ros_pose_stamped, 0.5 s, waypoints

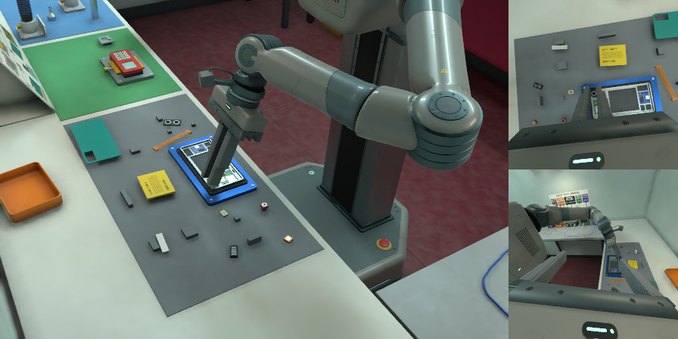R 468 -100 341, -21 91 -37, 96 11 -27, 128. L 558 269 46, 38 0 -92, 0 -100 0, 14. Base. Camera 934 1023 754, -41 -66 -63, -86 51 4
right_pose: {position: {x: 0.4683, y: -0.1000, z: 0.3414}, orientation: {x: -0.604, y: -0.565, z: -0.281, w: 0.487}}
right_gripper: {position: 0.1280}
left_pose: {position: {x: 0.5580, y: 0.2686, z: 0.0463}, orientation: {x: -0.981, y: -0.001, z: -0.196, w: 0.000}}
left_gripper: {position: 0.0141}
base: {forward: 0.0000, left: 0.0000, turn_left: 0.000}

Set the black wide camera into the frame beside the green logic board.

right_pose: {position: {x: 0.4683, y: -0.0992, z: 0.3414}, orientation: {x: -0.604, y: -0.565, z: -0.282, w: 0.486}}
left_pose: {position: {x: 0.5542, y: 0.2647, z: 0.0402}, orientation: {x: -0.981, y: -0.001, z: -0.193, w: -0.001}}
left_gripper: {position: 0.0120}
